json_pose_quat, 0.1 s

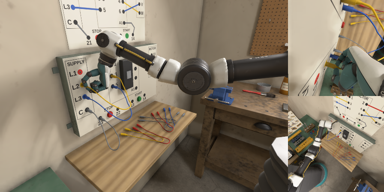R 734 -332 323, 79 42 -44, -28 -38 -88, 0, tips 16 37 105, 19 55 107, 7 44 66, -10 40 59, -21 40 53. Base. Camera 427 229 549, 10 -91 -41, -99 -10 -2
{"arm": {"position": [0.734, -0.332, 0.323], "rotation": [0.426, -0.766, 0.362, -0.318], "gripper": 0.000, "thumb": [0.016, 0.037, 0.105], "index": [0.019, 0.055, 0.107], "middle": [0.007, 0.044, 0.066], "ring": [-0.010, 0.040, 0.059], "little": [-0.021, 0.040, 0.053]}, "base": [0.000, 0.000, 0.000]}

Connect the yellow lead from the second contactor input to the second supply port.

{"arm": {"position": [0.741, -0.337, 0.324], "rotation": [0.426, -0.766, 0.360, -0.319], "thumb": [0.019, 0.047, 0.100], "index": [0.021, 0.044, 0.102], "middle": [0.007, 0.044, 0.064], "ring": [-0.010, 0.041, 0.058], "little": [-0.021, 0.041, 0.052]}}
